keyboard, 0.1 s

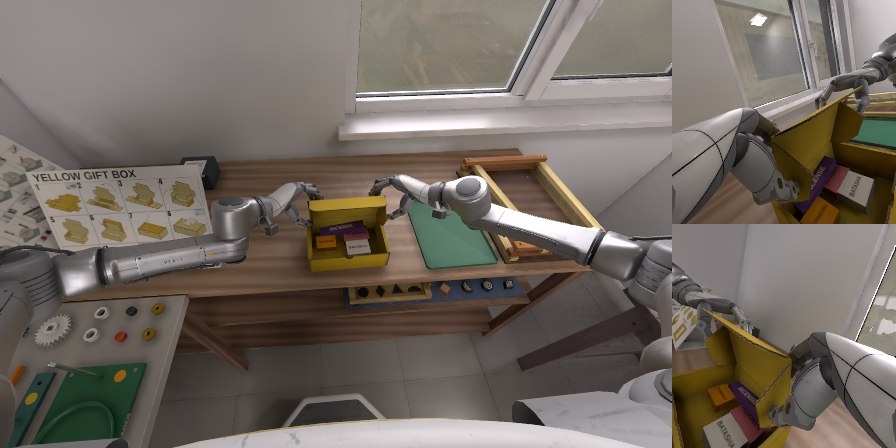R 123 551 505, -55 83 5, -53 -40 75, 50, tips 13 17 134, 25 83 135, 7 84 135, -11 84 131. L -60 552 487, 54 82 18, -37 42 -83, 50, tips 13 -17 134, 25 -84 135, 6 -84 135, -11 -85 131. Base. Camera 701, 0 78 63, 100 0 0

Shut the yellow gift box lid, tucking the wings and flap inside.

R> a1 f1 s2 q1 x3 L> d1 f2 s1 e1 x1
